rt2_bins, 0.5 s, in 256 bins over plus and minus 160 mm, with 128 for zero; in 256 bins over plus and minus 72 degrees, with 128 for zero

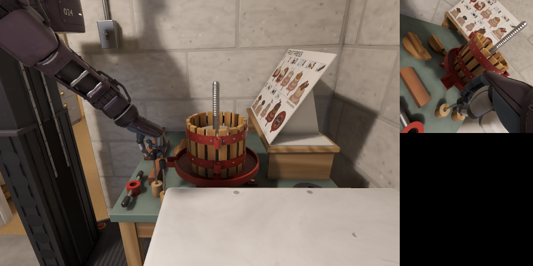R 362 -183 139, 0 -1 -100, 96 29 0, 16, tips 12 24 104, 20 52 105, 5 54 105, -8 34 56, -18 33 50. Base. Camera 523 -737 423, -5 92 -38, 100 4 -3

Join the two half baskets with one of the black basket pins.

0 128 128 128 128 128 128 255 129 135 126 128 125 127 128 125 127 128 128 126 128 128 127 128 128 128
